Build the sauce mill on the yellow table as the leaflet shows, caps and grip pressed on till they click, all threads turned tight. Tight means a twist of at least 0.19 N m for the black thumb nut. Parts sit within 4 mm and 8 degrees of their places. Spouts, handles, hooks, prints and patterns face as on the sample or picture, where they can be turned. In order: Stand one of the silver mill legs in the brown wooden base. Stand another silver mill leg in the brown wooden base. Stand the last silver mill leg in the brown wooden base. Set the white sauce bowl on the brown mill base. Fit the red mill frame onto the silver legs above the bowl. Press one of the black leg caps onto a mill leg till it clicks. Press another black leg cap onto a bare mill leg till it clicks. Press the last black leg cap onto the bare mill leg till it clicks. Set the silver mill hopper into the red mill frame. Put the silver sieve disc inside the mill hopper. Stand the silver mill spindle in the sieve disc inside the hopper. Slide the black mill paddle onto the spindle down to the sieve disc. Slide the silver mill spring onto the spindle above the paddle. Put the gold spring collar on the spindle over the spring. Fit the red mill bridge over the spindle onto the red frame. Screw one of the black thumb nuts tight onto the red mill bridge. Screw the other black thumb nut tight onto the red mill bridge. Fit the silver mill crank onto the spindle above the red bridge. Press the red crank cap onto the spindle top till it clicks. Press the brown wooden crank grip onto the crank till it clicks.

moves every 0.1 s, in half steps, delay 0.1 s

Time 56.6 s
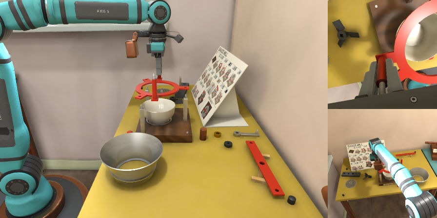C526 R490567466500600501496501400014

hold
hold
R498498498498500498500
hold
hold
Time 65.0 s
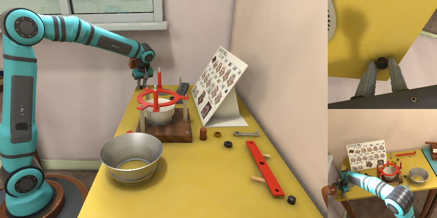C526 R460614554482593533412500453015

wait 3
R498472492
R496448479
R493424440
R490418402
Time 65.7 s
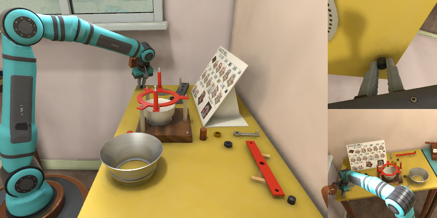C526 R460609552482593533412499453015

R487416367
R488420351
R490424343498500499500
R495424342
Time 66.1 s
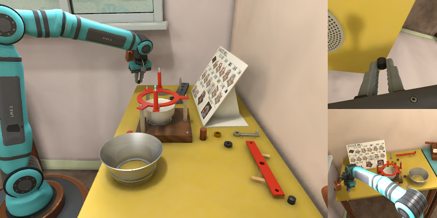C526 R458596532482592534412500453015

R503424340
R514424341
R528424342
R537424346
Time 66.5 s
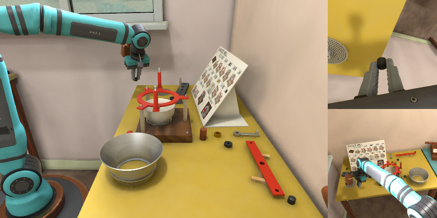C526 R460583504482592534412501453015

R548424347
R556426350
R563432354
R563442361
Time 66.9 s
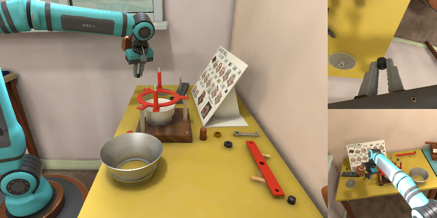C526 R467573483482592534412500453015

R552470384
R539496414
R522508450
R510508476
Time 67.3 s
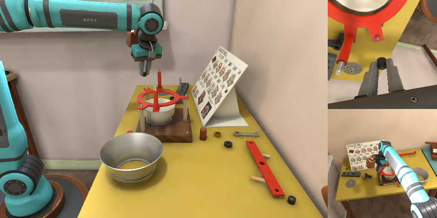C526 R476568464482593534412500453015

hold
hold
hold
hold
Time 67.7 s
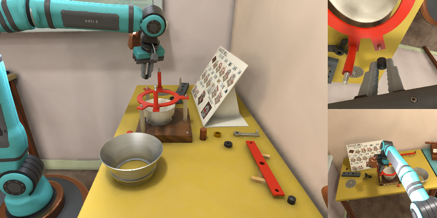C526 R476569463482593533412500453015

R499518502
R499538502502500501500
R501550503
R499548502
R497540501
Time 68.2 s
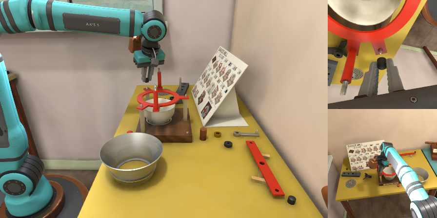C526 R477575464482592534412500453015

R497530501
R497518501
hold
hold
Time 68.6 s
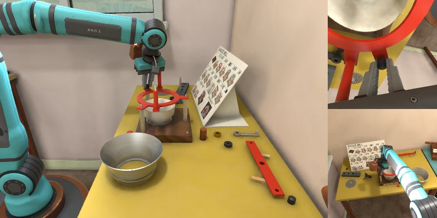C526 R477580464482592534412500453015

hold
R497516501
R496530502
R496532502
hold
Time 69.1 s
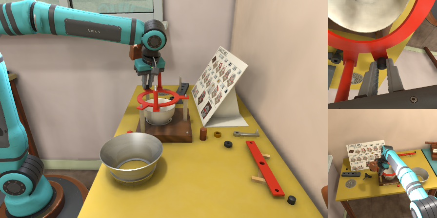C526 R477580464482592534412500453015

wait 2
R497520501
R497512501
R498506499
R500502500
hold
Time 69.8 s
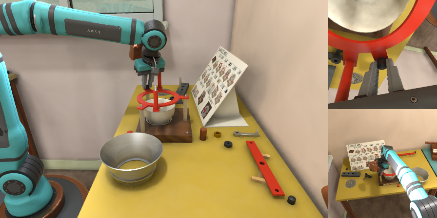C526 R477580464482592534412500453015

R498500499
hold
hold
R498500499498500499513
hold
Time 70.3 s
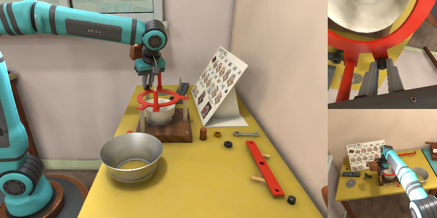C526 R477580464482592534412499453026

hold
hold
hold
hold
R496472500
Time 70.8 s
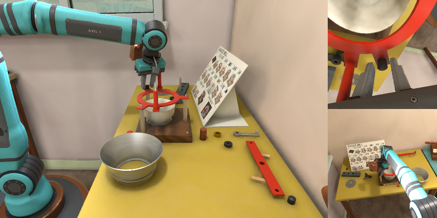C526 R477580464482593533412499453028

R497442501
R500402504500502500500
R506372510
R521358528496506500500
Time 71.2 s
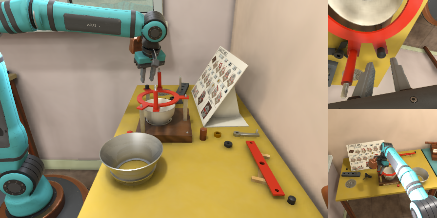C526 R478565465482593533411499454028

R536358550494508499500
R556374576489512499500
R571394596487516499500
R582412611485520499500
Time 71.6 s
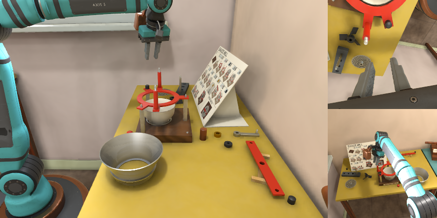C526 R485547474484594529409498459028

R588428620485520499504
R593440624486522498500
R594454626484522497500
R597470632484524496500
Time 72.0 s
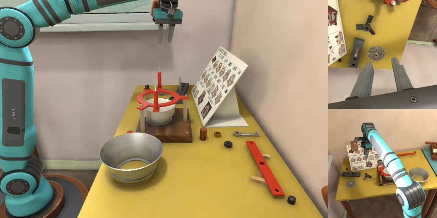C526 R502536496488597521404495472032

R598486633482524496500
R599504635483524495500
R597522633485524496500
R596538630485522495500
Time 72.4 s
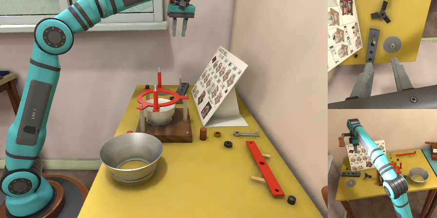C526 R516536514492599514402495483032

R594552627485522495500
R591564621485522494500
R587572619487522494500
R581586609489520493500
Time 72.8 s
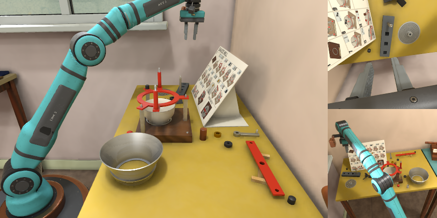C526 R531545534496600506400496496032

R575602600488518493500
R561624581490514494500
R545640562492510496500
R525650537
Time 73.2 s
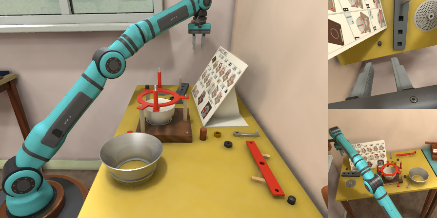C526 R543564548499600500400499505032

R511656519500504498500
R500660508
R498656500
R496632498
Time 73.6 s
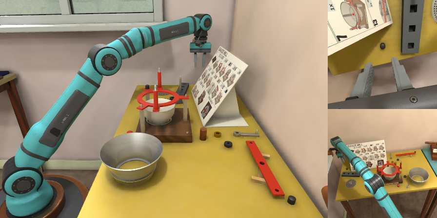C526 R544590551500600500400500507032

R496600498
R496560498
hold
hold
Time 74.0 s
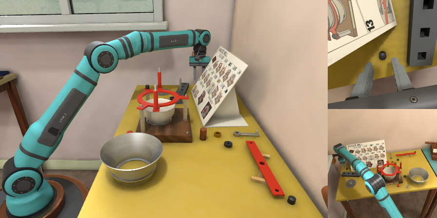C526 R544603551500600500400500507032

hold
R498498500
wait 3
R496496500
hold
hold
R498522502
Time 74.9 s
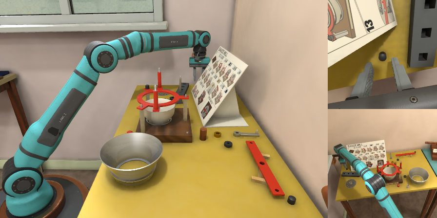C526 R544603551500600500400500507032

R498548504498500500500
R498562504
R498556502
R498534500
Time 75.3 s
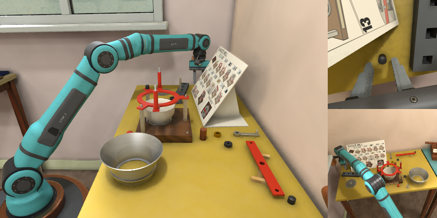C526 R544612552500600499400500507032

hold
R498504498
hold
R498498498500500500467
